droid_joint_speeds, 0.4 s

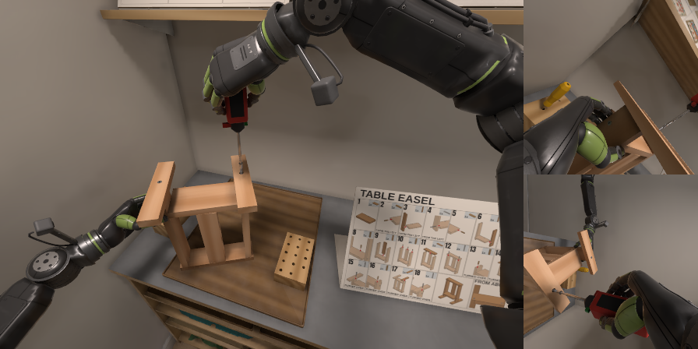R joints 118 38 -82 98 100 -62 -41, 515 -59 495, 69 -3 -72, -4 100 -8, 36, tips 14 22 124, 22 73 125, 4 72 125, -12 71 122, -27 69 109. L joints 21 46 -26 99 128 -29 13, 514 138 252, -1 -100 0, -100 1 -2, 53, tips 16 -14 124, 21 -81 125, 4 -82 125, -12 -82 122, -27 -77 109. Torso joints 458. Base. Head -13 38. Camera 108 -18 640, 77 -17 -61, -22 -98 0

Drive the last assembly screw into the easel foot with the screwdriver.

[-0.03, 0.01, -0.01, 0.03, -0.03, 0.03, 0.01, 0.79, 0.013, 0.042, -0.043, -0.001, -0.026, -0.017, 0.000, -0.012, -0.004, 0.001, -0.006, -0.003, -0.002, -0.004, 0.001, 0.00, 0.00, 0.00, 0.00, 0.00, 0.00, 0.00, 0.60, 0.000, 0.000, 0.000, 0.000, 0.000, 0.000, 0.000, 0.000, 0.000, 0.000, 0.000, 0.000, 0.000, 0.000, 0.000, 0.000, 0.000, 0.000, 0.000, 0.00, 0.00]
